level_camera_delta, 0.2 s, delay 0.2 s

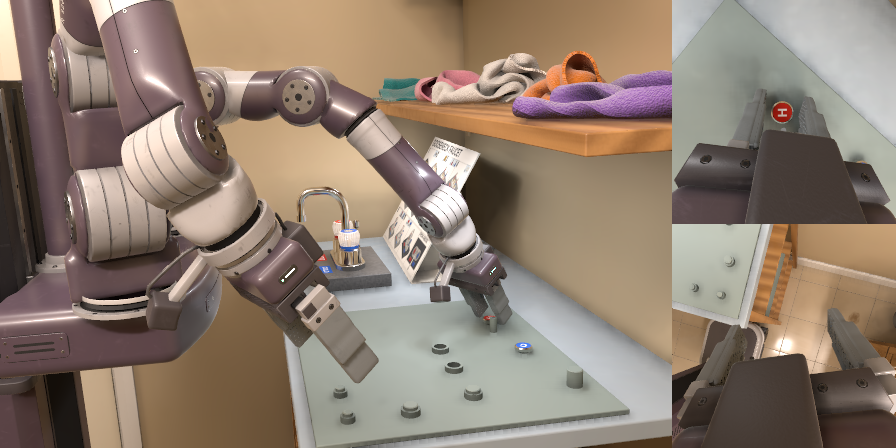R -21 237 577, 47 83 29, 53 -1 -85, 94. L 241 393 1069, 41 85 32, 62 0 -79, 40. Base. Camera 423, -1 21 98, 100 6 0

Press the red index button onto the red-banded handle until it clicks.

R500500500500500500500 L500500499500500500472 B500500500
